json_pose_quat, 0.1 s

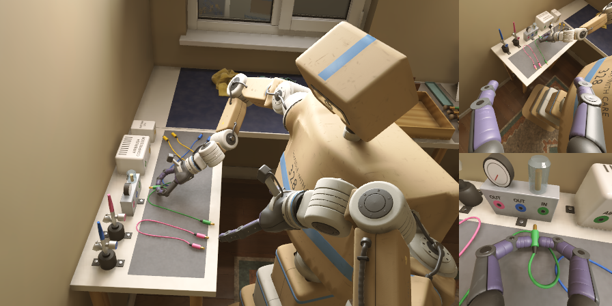R 424 -390 31, 79 -11 -60, -14 -99 -1, 7, tips 0 -13 129, 0 11 130. L 268 87 389, 24 -66 -71, -85 -50 18, 126, tips 0 75 146, 0 -74 147. Base. Camera 471 553 945, -24 -74 -63, -96 26 6
{"right": {"position": [0.424, -0.390, 0.031], "rotation": [0.029, 0.893, -0.064, 0.445], "gripper": 0.007, "thumb": [0.000, -0.013, 0.129], "index": [0.000, 0.011, 0.130]}, "left": {"position": [0.268, 0.087, 0.389], "rotation": [0.254, 0.820, -0.429, 0.282], "gripper": 0.126, "thumb": [0.000, 0.075, 0.146], "index": [0.000, -0.074, 0.147]}, "base": [0.000, 0.000, 0.000]}

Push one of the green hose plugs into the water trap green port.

{"right": {"position": [0.437, -0.399, 0.032], "rotation": [0.053, 0.889, -0.108, 0.443], "gripper": 0.000, "thumb": [0.000, 0.004, 0.117], "index": [0.000, -0.018, 0.106]}, "left": {"position": [0.269, 0.087, 0.388], "rotation": [0.255, 0.820, -0.428, 0.281]}}
